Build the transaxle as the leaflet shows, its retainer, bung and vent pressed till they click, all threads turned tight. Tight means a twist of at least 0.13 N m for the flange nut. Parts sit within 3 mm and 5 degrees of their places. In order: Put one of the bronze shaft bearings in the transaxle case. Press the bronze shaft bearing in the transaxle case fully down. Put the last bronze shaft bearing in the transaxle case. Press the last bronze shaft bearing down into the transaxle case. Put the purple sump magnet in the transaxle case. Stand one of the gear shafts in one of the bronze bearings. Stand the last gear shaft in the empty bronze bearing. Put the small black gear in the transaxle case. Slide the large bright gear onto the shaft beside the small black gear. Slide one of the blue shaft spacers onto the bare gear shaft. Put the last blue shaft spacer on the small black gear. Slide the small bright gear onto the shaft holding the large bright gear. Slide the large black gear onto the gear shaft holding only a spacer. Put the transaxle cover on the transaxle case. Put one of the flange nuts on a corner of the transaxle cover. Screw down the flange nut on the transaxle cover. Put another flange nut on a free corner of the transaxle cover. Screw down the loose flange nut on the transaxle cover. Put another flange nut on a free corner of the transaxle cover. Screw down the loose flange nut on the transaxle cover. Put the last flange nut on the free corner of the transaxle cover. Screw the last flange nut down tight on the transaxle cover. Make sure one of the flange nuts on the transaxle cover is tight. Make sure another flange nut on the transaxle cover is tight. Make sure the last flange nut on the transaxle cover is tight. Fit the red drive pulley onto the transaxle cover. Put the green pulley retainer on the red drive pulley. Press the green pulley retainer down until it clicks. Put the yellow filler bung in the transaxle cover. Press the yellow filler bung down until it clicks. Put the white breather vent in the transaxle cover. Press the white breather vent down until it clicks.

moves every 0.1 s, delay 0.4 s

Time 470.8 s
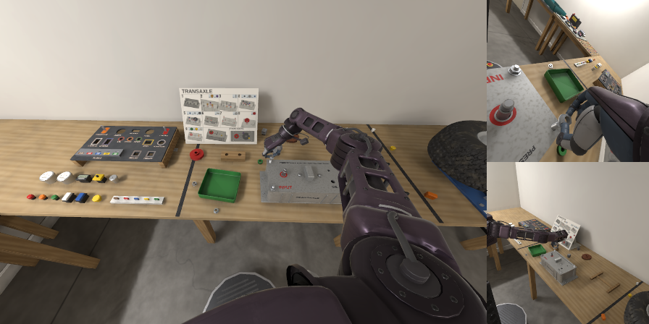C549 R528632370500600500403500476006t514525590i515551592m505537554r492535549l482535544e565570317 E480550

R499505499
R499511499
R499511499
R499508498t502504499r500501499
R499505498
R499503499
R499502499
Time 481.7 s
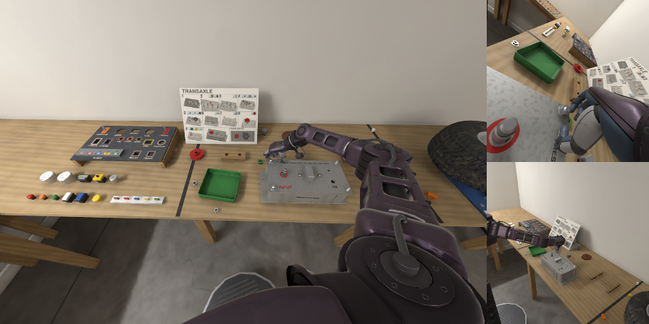C549 R532639372500600500405500531015t514521590i514560592m505537562r491534555l482533550e577571310 E480550

Ri500501500
hold
R494499499
R486500498e496497503
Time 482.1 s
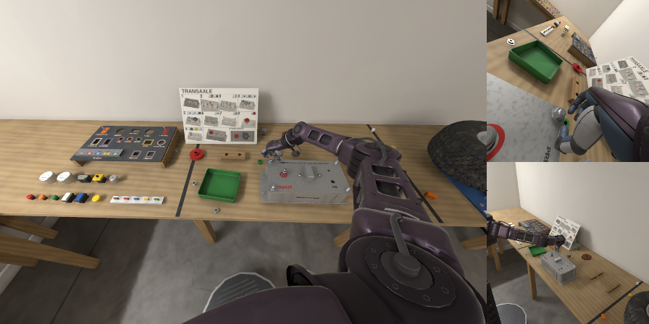C549 R530640374500600500405500531013t514521590i514557591m505537562r491534555l482533550e574572311 E480550

R486500496
R495500494
R500500491
R500500489t503500500
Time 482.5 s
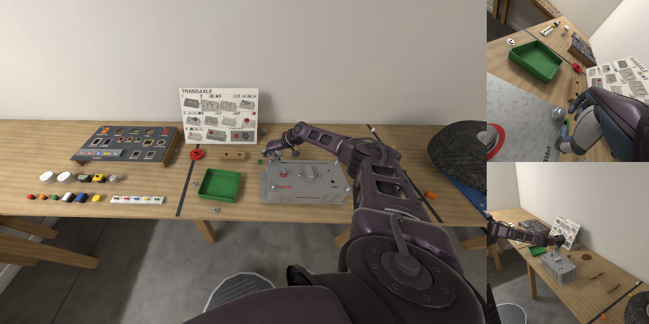C549 R529640374500600500405500531014t514521590i514558591m505537562r491534555l482533550e573572312 E480550

R498500488t505500501
R495500488
R492500490t506500500
R489500494
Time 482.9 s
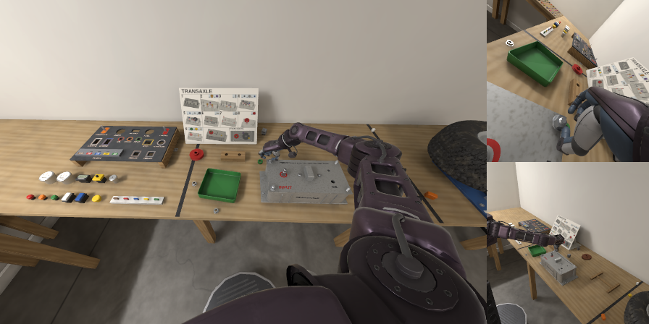C549 R526640373500600500405500531013t511521590i514558591m505537562r491534555l482533550e574571311 E480550

R494500494t503501500
R504500490
R515499490t498501500
R520498494t497500500
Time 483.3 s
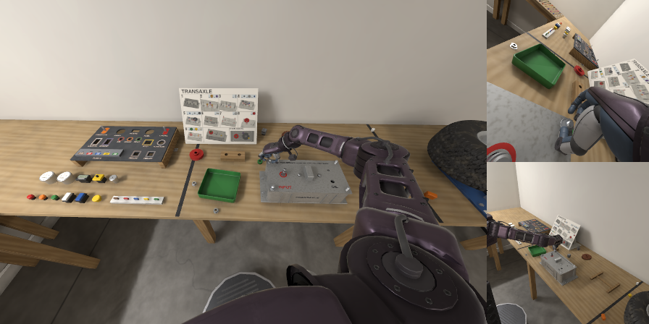C549 R525640369500600500405500531015t514520591i514558591m505537562r491534555l482533550e576570311 E480550

R514498500
R503499504
R497500507
R497500509
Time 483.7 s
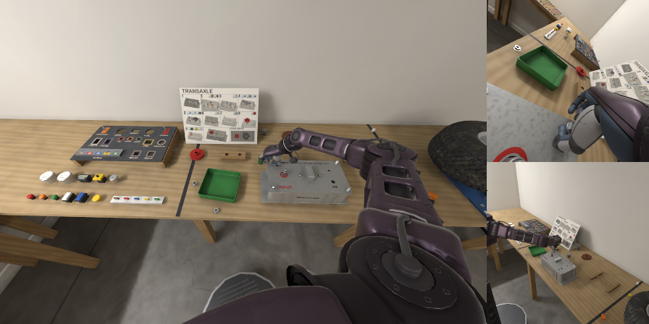C549 R527640366500600500405500531014t517521591i514558591m505537562r491534555l482533550e580569308 E480550

R500500510
R504500510i499500501
R507500508
R509500504
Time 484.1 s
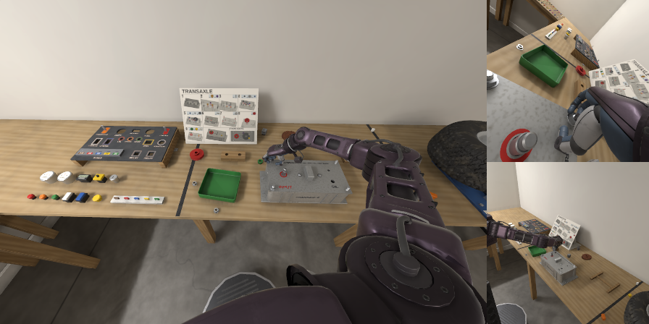C549 R530640367500600500405500531014t514521591i515557591m505537562r491534555l482533550e580570309 E480550

R504500504i500497500
R495501508i500496499
R486501508i500496499
R480501504
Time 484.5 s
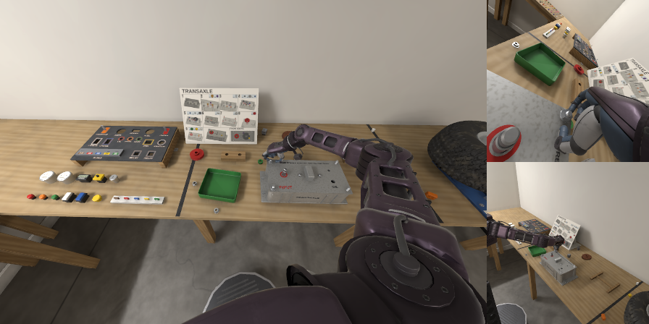C549 R531640371500600500405500531015t514521591i514560592m505537562r491534555l482533550e578571309 E480550

R484500498i500500499
R494499494i500501500
R499499490t502502499e507495497
R499500489t504502499
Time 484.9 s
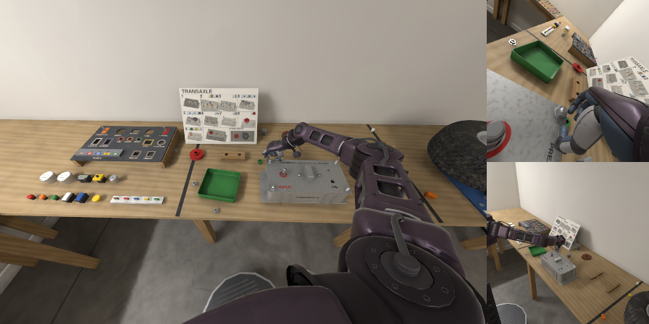C549 R529640374500600500405500531014t514521591i514557592m505537562r491534555l482533550e574572312 E480550

R497499488
R494499488t505502499
R491499492t505503498
R489500495
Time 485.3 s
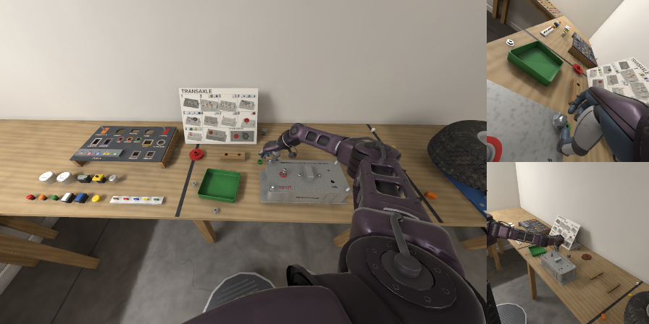C549 R526640373500600500405500531014t510520591i514558591m505537562r491534555l482533550e573571311 E480550

R493500494t502504498
R503499490t500504498
R514498489t498501500
R520498494
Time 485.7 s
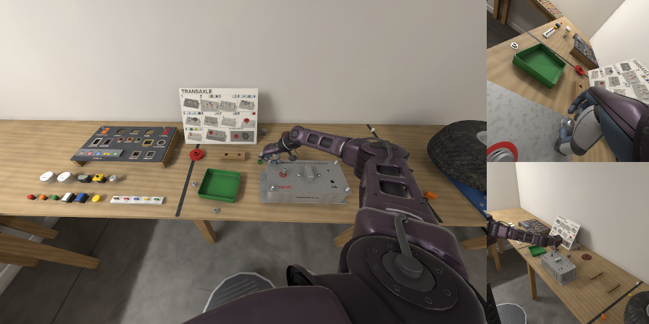C549 R526640369500600500405500531016t515519592i514558592m505537562r491534555l482533550e576570311 E480550

R515499500t498499501
R504499504t499499501
R496500507
R497499509
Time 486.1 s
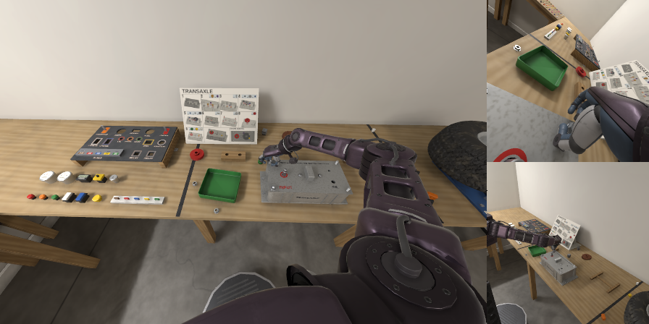C549 R527640366500600500405500531012t517522589i514558592m505537562r491534555l482533550e580569308 E480550

R501499510
R504500510i499500500
R507500508
R509500504
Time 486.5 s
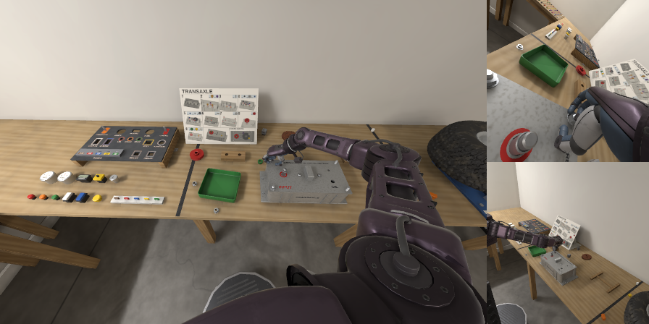C549 R530640367500600500405500531012t515521591i515557591m505537562r491534555l482533550e579570309 E480550

R504500504i500497499
R495501508i500496499
R486501508i500496499
R479500503
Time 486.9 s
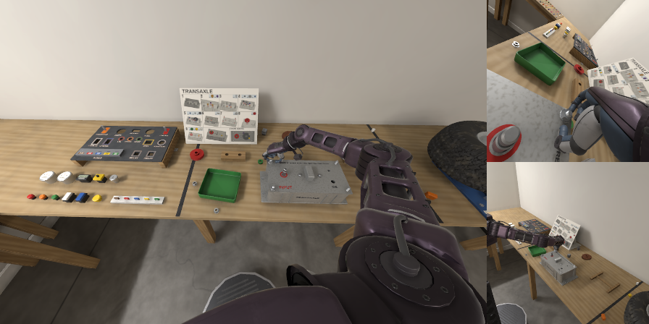C549 R531640371500600500405500531015t515521591i514561592m505537562r491534555l482533550e578571310 E480550

R483500497i500500501
R494499494i500501500
R500499491i500501500
R500499489t503502499
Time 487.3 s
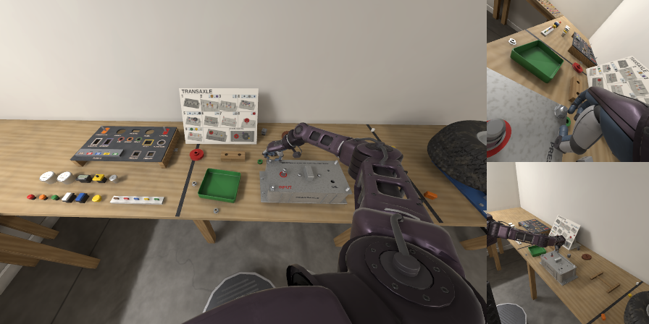C549 R529641374500600500405500531013t515521591i514557591m505537562r491534555l482533550e573572312 E480550

R497499488t504502498e508495496
R494499489e505495498
R491499491t505503498
R489499495
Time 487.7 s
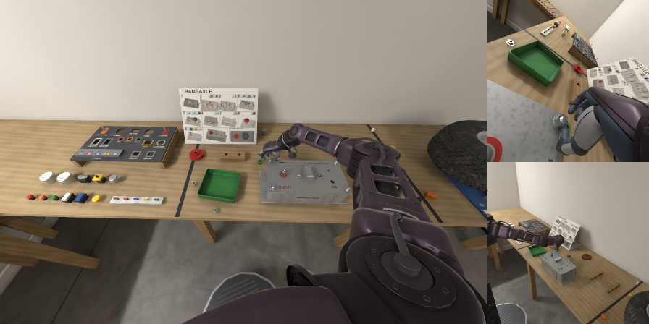C549 R526641372500600500405500531014t511520591i514558591m505537562r491534555l482533550e573572311 E480550

R492499494t502504498
R503499490t500504498
R514499490t499502499
R520498495t498499501
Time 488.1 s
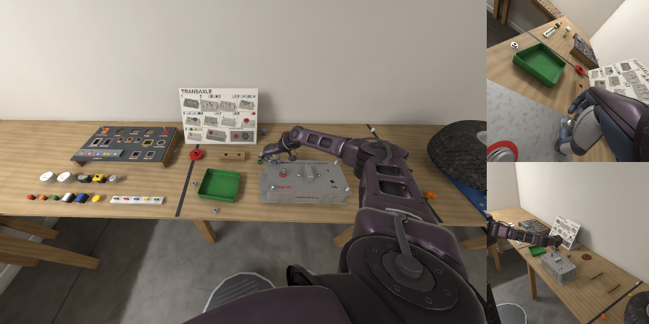C549 R525641369500600500405500531016t514519591i514558591m505537562r491534555l482533550e575570311 E480550

R515498500
R504499504
R496500506
R497500509
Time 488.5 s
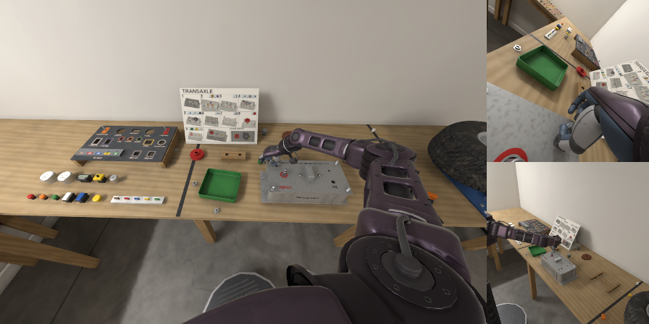C549 R527641366500600500405500531012t516523589i514558591m505537562r491534555l482533550e580570308 E480550

R501500510i499501501
R504500510
R507500507
R509500504
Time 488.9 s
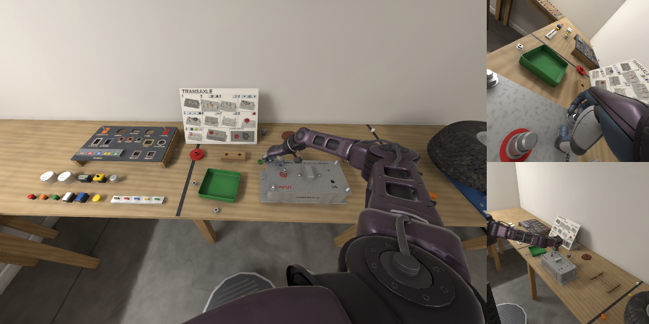C549 R530640367500600500405500531013t515521590i515557591m505537562r491534555l482533550e579570309 E480550

R504500504i500497499
R494501508i500496499
R490501508i500496499
R493500505
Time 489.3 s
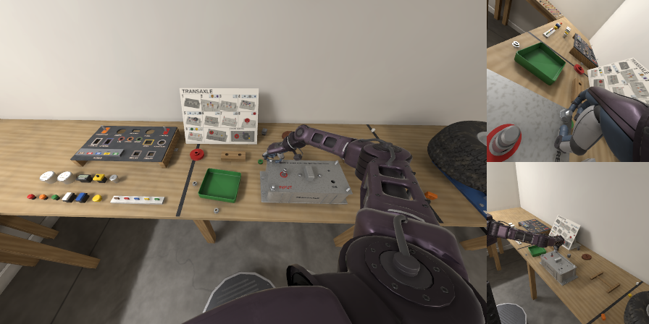C549 R531640371500600500405500531014t515521590i514560592m505537562r491534555l482533550e578571310 E480550

Ri500501500
Ri500501500
hold
hold
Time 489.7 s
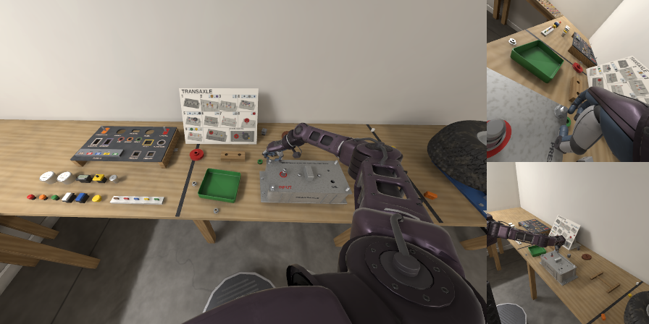C549 R530641374500600500405500531013t514521591i514557592m505537562r491534555l482533550e574572312 E480550

hold
hold
hold
R491499498
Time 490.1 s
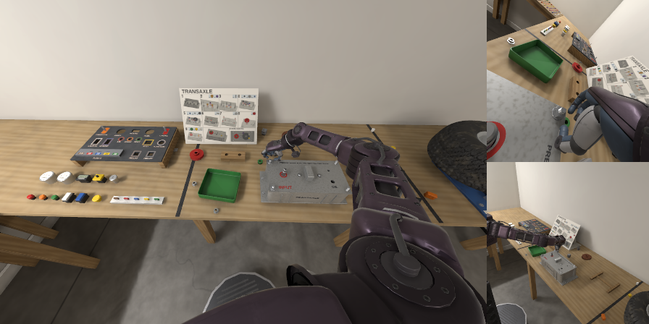C549 R530641374500600500405500531013t514521591i514558591m505537562r491534555l482533550e573572312 E480550

R484499497
R488499495
R498499493
R501499490
R500499488
R497499488t504500500e507495497
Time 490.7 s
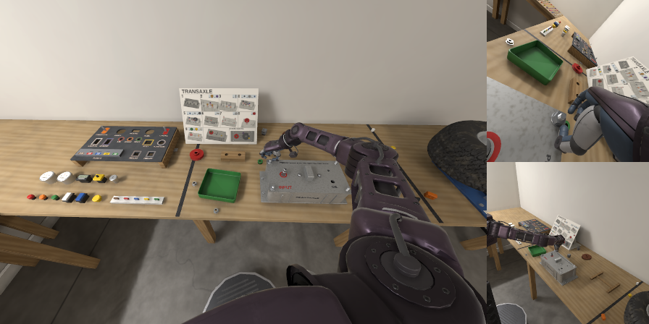C549 R527641374500600500405500531013t514521591i514558591m505537562r491534555l482533550e572572312 E480550

R493500490t505500499
R491500493
R491500494t503501499
R499499492t501502499
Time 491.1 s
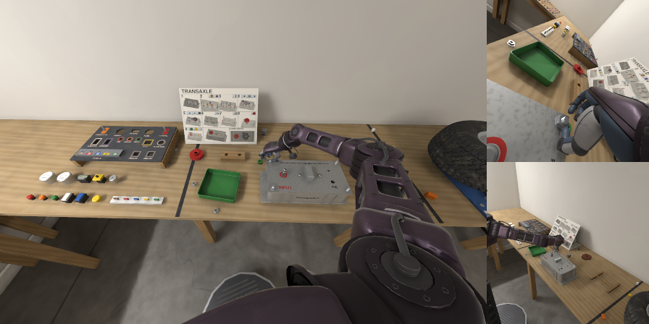C549 R527641371500600500405500531014t511521591i514558591m505537562r491534555l482533550e575571310 E480550

R509499489
R517499492t499501500
R519499498t498500500
R510499502
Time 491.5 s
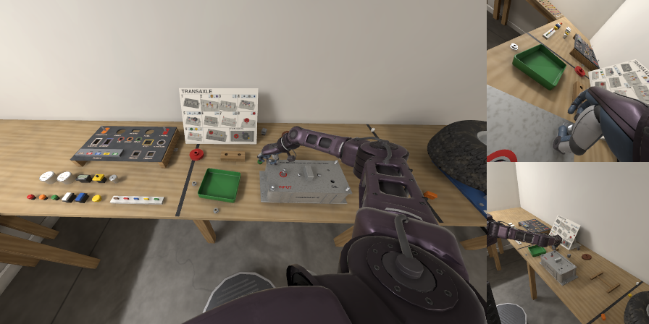C549 R524641369500600500405500531015t516520591i514558591m505537562r491534555l482533550e576570311 E480550

R499499505
R496499509
R499500510i499500500
R503500511
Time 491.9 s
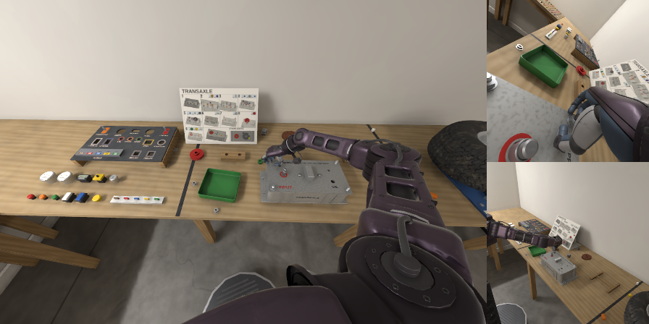C549 R529640366500600500405500531013t516521590i514558591m505537562r491534555l482533550e580569308 E480550

R506500509
R508499505
R507499503i500496499
R499500505
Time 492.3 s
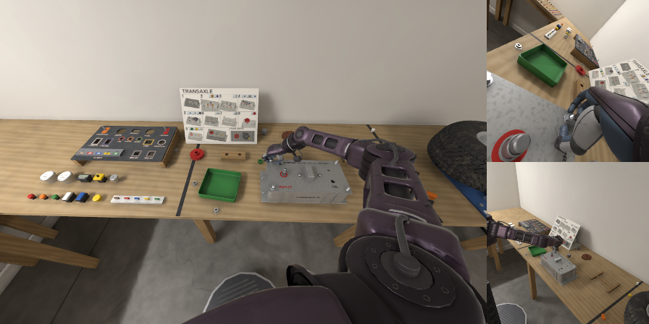C549 R530640369500600500405500531014t515521590i515559592m505537562r491534555l482533550e579570310 E480550

R489500508i500496499
R481499506i500499500
R479499501
R489499496i500501500
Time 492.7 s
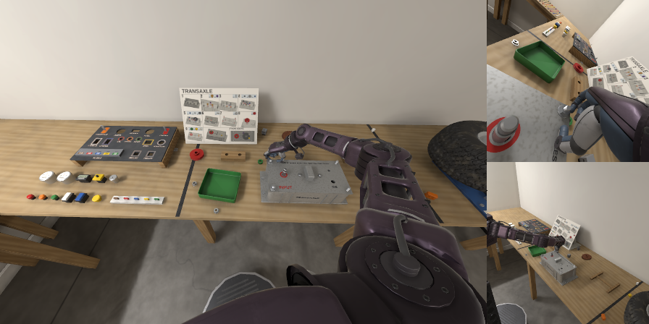C549 R533640372500600500405500531014t514521590i514560592m505537562r491534555l482533550e577571310 E480550

R499499492
R502500489
R500500488e508495496
R496499488t504500500
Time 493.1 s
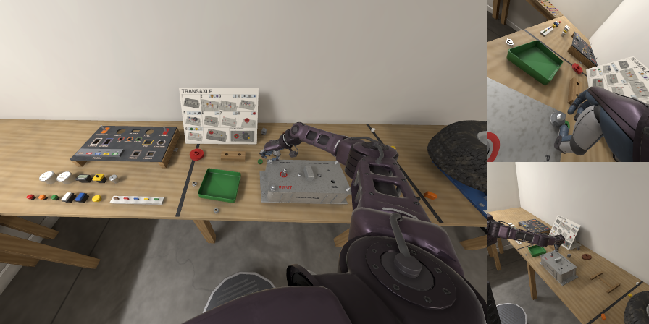C549 R527640374500600500405500531013t514521590i514557591m505537562r491534555l482533550e572572312 E480550

R493499489
R490499490t508500500
R489499490t510501500
R496499490t507502499
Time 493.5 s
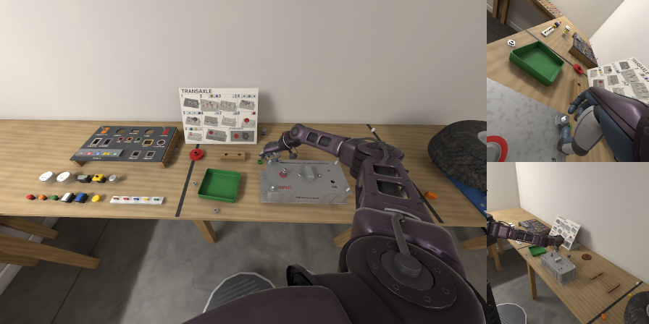C549 R527641371500600500405500531013t510521590i514558591m505537562r491534555l482533550e575571311 E480550

R508500489
R518500492t498501499
R519499498t496500500
R510499503
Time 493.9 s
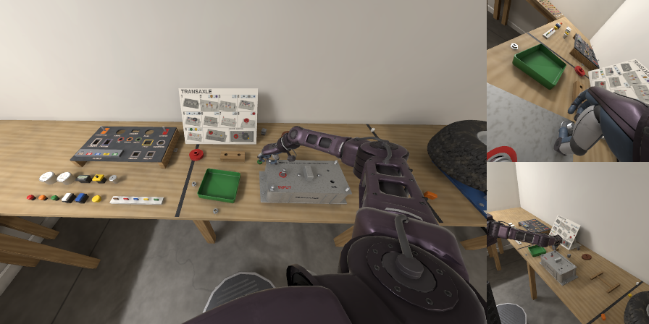C549 R524641369500600500405500531015t516519591i514558591m505537562r491534555l482533550e575570311 E480550

R499499505
R497500508
R499500509
R503500509
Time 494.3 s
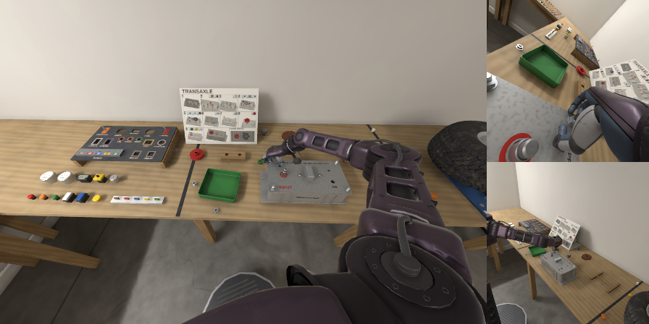C549 R530640366500600500405500531013t516521590i514558591m505537562r491534555l482533550e580569308 E480550

R506499509i499498500
R510499509
R508501505i499496499
R500500506i500495499
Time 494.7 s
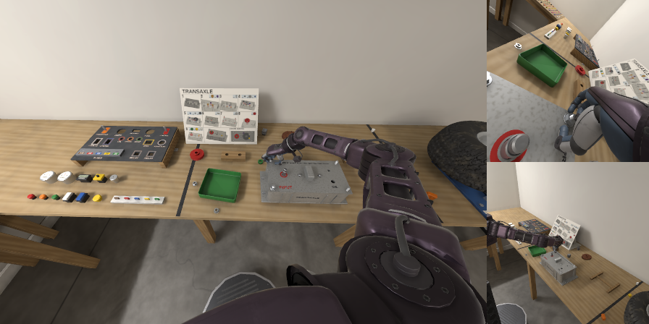C549 R530641369500600499405500531014t514521590i515559592m505537562r491534555l482533550e579570309 E480550

R490499508i500496499
R489499506i500499500
Ri500501500
R499499500
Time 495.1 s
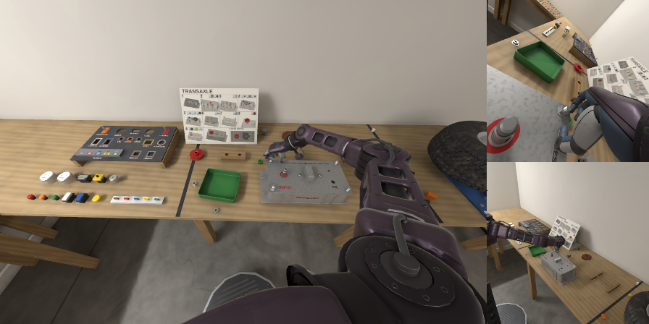C549 R533641371500600500405500531015t514521590i514560592m505537562r491534555l482533550e577571309 E480550

hold
R499497499t499496500i499504500
R499492499
R499486499t500497500
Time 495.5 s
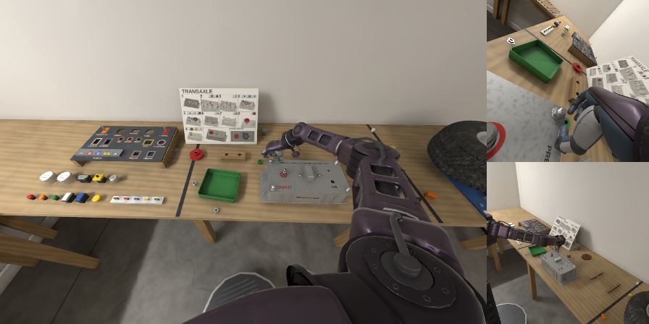C549 R530641374500600500405500531013t514521590i514557591m505537562r491534555l482533550e573572312 E480550

R500481499t500499500i500501500
R500481498
R500484498e505489501
R499488499
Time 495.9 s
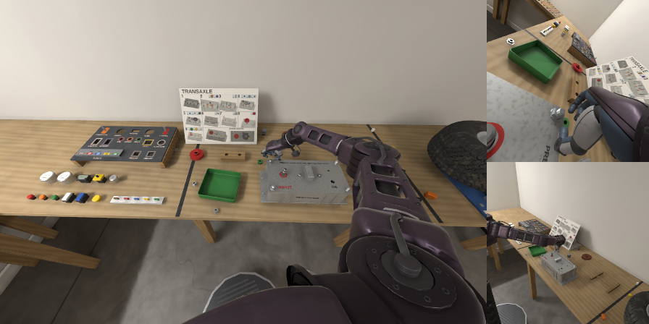C549 R530639375500600500405500531017t514518590i514560592m505537562r491534555l482533550e573571312 E480550

R499493499
hold
R499499499
R499499499
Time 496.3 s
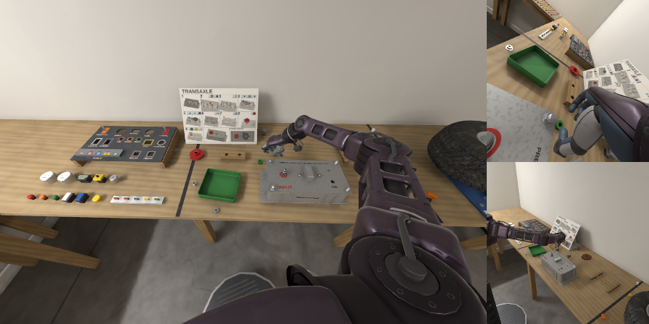C549 R530632374500600500405500531019t514517590i514561592m505537562r491534555l482533550e576567312 E480550

R498499498t500499500i500501500
R490501491
R481503483
R470506473500499500500
R462508466
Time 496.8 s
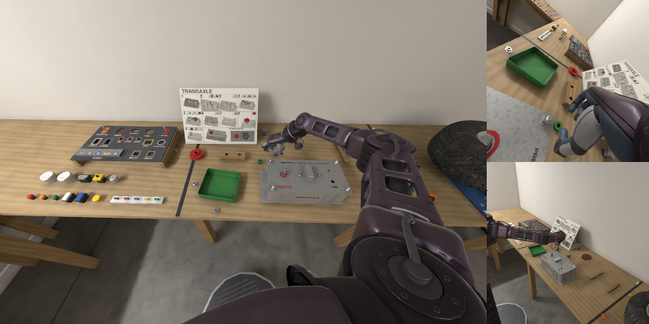C549 R530630375500600500405500531019t514517590i514561592m505537562r491534555l482533550e576566312 E480550

R458510463
R457511463500499500500e495498504
R457511464
R457510464
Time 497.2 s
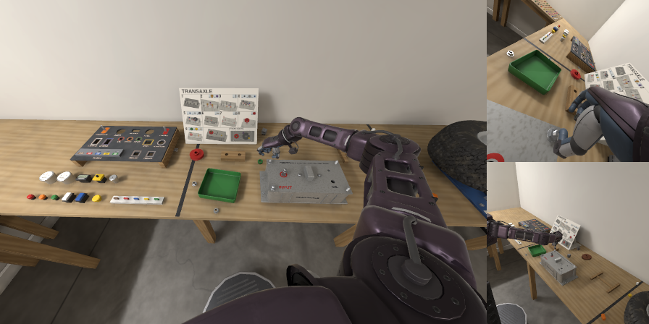C549 R522632368500600500405500531020t514517590i514562592m505537562r491534555l482533550e578566311 E480550

R457511463500499501500
R457511462
R457511462
R457511463500500500500
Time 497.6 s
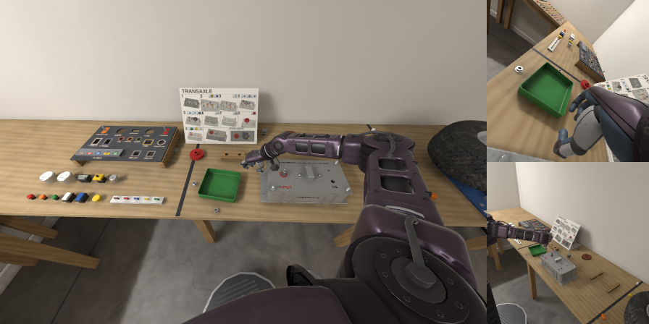C549 R505637353500600500405500530020t514517590i514562592m505537562r491534555l482533550e576565312 E480550

R461511466
R464510469
R471509475500499500500
R477509480
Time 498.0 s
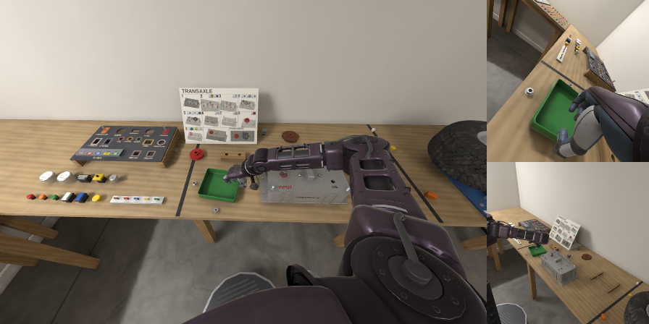C549 R487641337500600500404500529020t514517590i514562592m505537562r491534555l482533550e568571315 E480550

R486509489
R494510494
R499507498
R500505499
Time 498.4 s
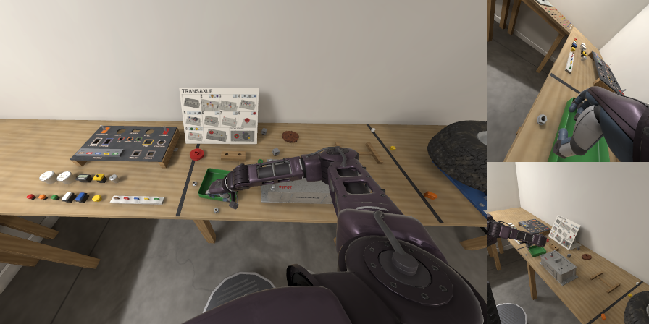C549 R472646324500600500404500528020t514517590i514562592m505537562r491534555l482533550e558581316 E480550

hold
hold
hold
hold
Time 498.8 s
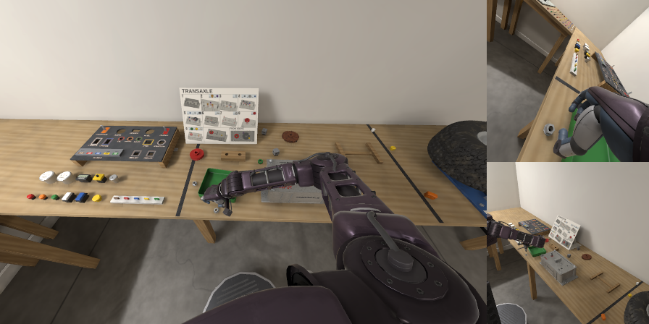C549 R469650322500600500404500528020t514517590i514562592m505537562r491534555l482533550e555585315 E480550

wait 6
R499504500500496500500
R499509500500492500500
R499513500500488500500
R499516499500487500500e489491507
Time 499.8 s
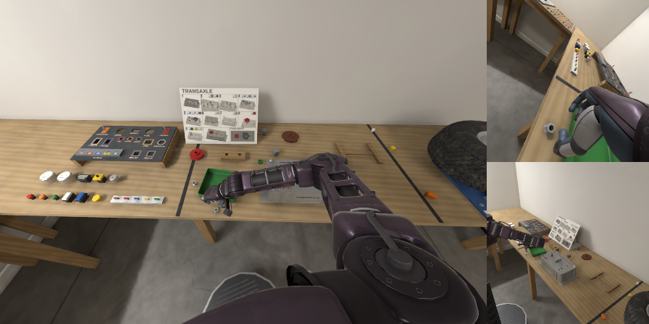C549 R469650322500600500404500528020t514517590i514562592m505537562r491534555l482533550e555585315 E480550

R499517500500488500500
R499518500500491500500
R500518500501495500500
R500515499501498500500
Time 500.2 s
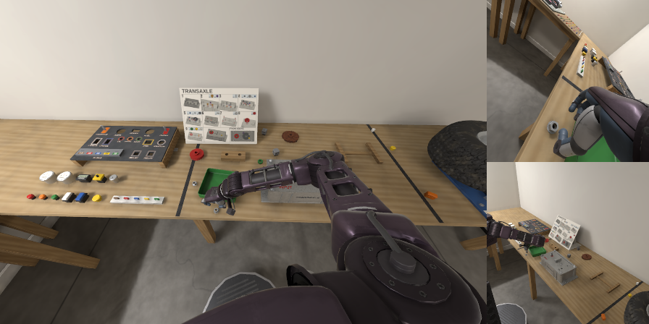C549 R469655322500600500401500515020t514517590i514562592m505537562r491534555l482533550e553584316 E480550

R500510499
R499506499
hold
hold
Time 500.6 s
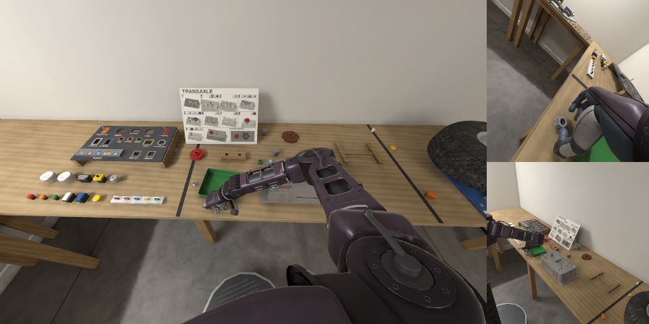C549 R469663322500600500400500504020t514517590i514562592m505537562r491534555l482533550e548583318 E480550

R500500499
hold
hold
hold
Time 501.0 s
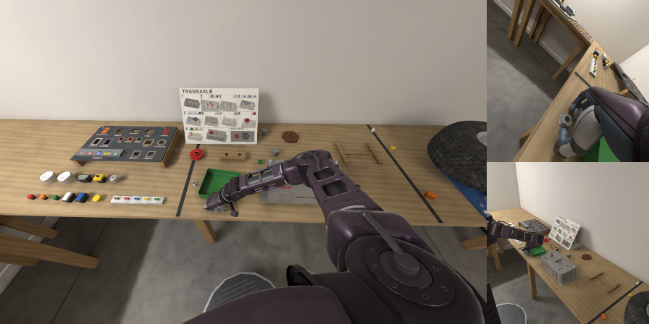C549 R469665322500600500400500504020t514517590i514562592m505537562r491534555l482533550e547584317 E480550

Rt501505500i501495500
hold
Ri500495500
Rt500502500i500495500
Ri500495500
Rt500498500i501495500
Rt500496500i501495500
Ri501495500
